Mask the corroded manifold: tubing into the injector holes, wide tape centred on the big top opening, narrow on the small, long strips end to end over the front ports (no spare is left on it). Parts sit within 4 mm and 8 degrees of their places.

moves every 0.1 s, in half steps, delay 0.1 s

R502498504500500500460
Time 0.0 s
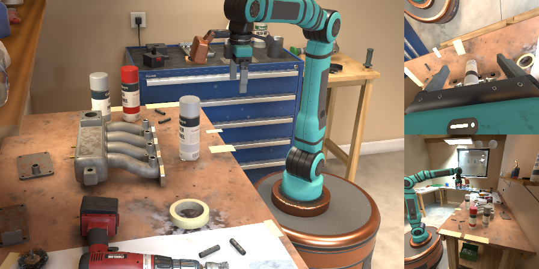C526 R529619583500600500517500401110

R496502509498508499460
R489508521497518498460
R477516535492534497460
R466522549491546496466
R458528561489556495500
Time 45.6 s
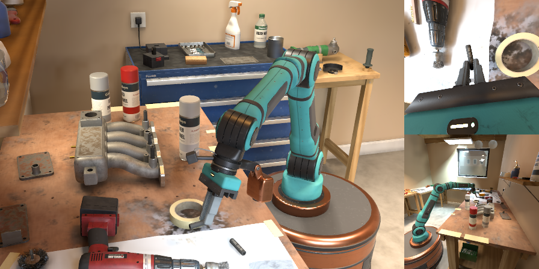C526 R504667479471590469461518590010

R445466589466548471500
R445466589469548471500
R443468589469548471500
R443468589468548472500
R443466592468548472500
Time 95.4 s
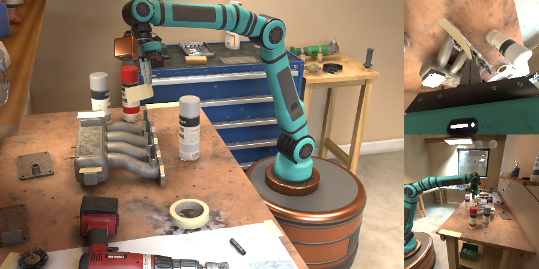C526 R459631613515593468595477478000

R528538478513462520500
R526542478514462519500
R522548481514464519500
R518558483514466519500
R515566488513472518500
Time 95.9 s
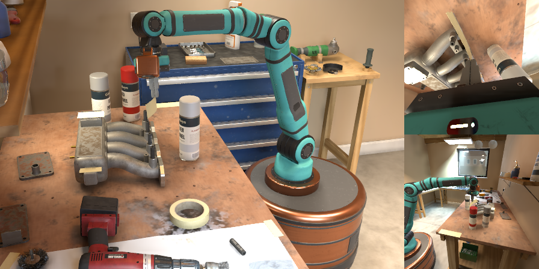C526 R465641607508598482600493505000

R509562494509482513500
R504552498
R502530501
hold
hold
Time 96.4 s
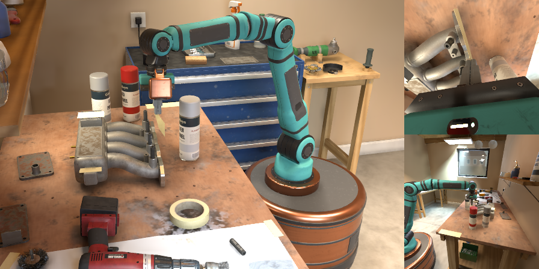C526 R466654605502599489598500518000

hold
hold
hold
hold
R501498506
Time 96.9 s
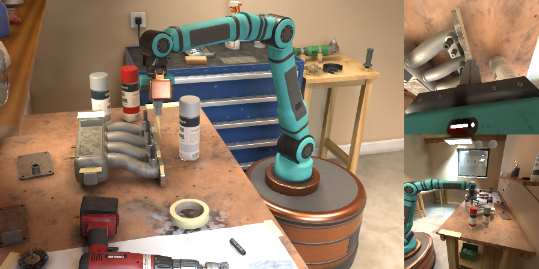C526 R466654605502599488598500518000

R500498507
hold
hold
hold
hold
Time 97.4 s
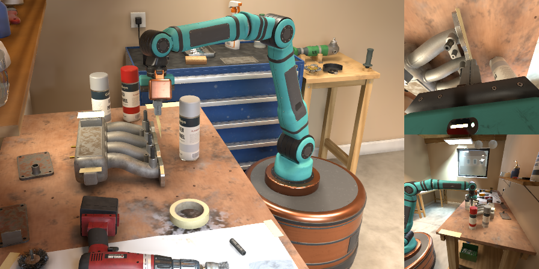C526 R466654606502599488598500518000

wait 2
R502514501
R501532503
R501550503
R501554503
R499550502
R497542501
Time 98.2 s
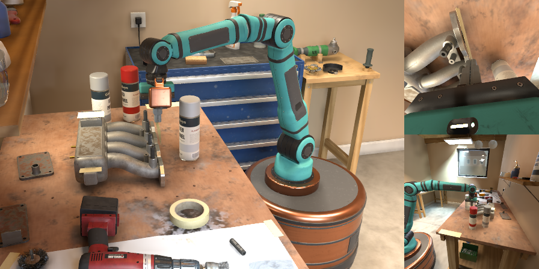C526 R466662606502599488598500518000

R494532501
R494524501
hold
R501504503
hold
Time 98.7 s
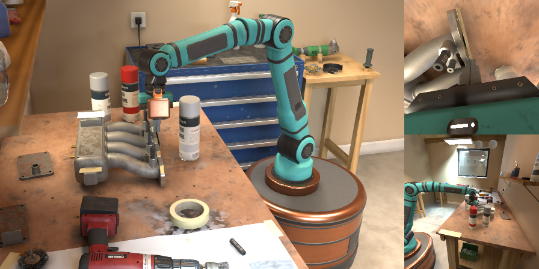C526 R465670606502599488598500518000

hold
hold
R497496501501498498500
R496496500
R493496500
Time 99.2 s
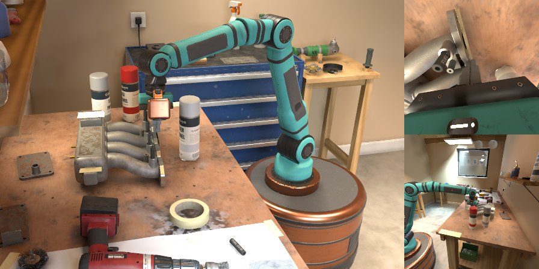C526 R465670606502599489598500518000

R494496501
hold
hold
hold
hold
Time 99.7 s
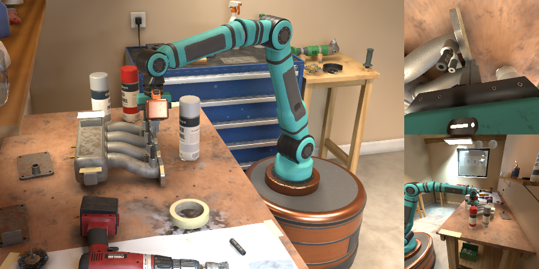C526 R464670605503599489598499519000

hold
R501496503500500500500
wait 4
R501496503500500500500
hold
hold
R501496503500500500514
hold
hold
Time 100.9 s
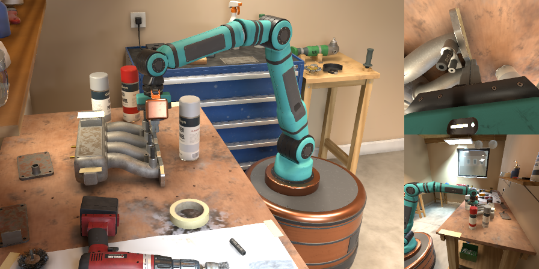C526 R464670605504599489598498519007

R502498501
hold
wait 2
R501476503499500502500
R501452503
R506422509499502502500
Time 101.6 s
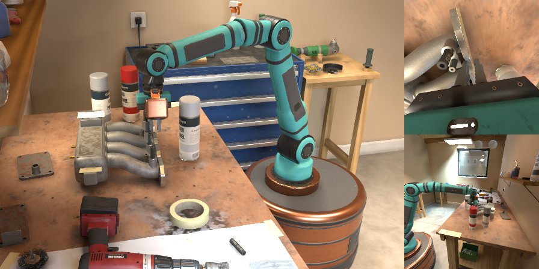C526 R464669605503599489598499519014

R513406518498506499508
R517406551500518496500
R517418585503530492500
R509438615505538489500
R502456627504540486500
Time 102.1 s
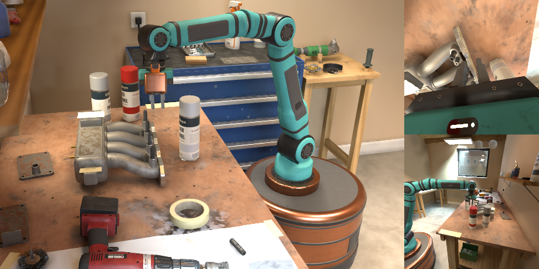C526 R466650615505599489600496506022

R491468632504542486500
R486474633504542486500
R480476635504544486500
R475478631503544485500
R469482630499544483500
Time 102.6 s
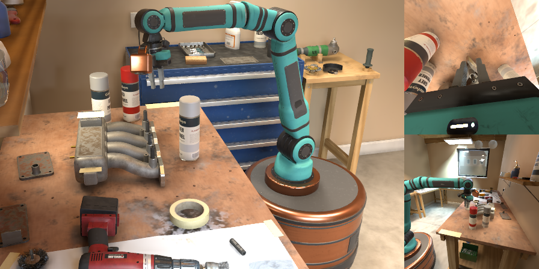C526 R463644644512599489595485473022

R465484625493544481500
R459492619487544480500
R458498611482544479500
R465514603476542478500
R477528595470540476500
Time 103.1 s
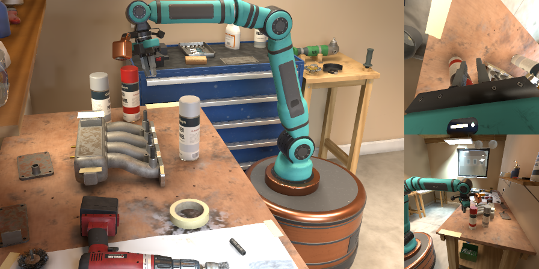C526 R454642671521594475577468445022

R495542585464536475500
R509548575462534473500
R522552569462532473500
R530554564462532473500
R537556562461532475500
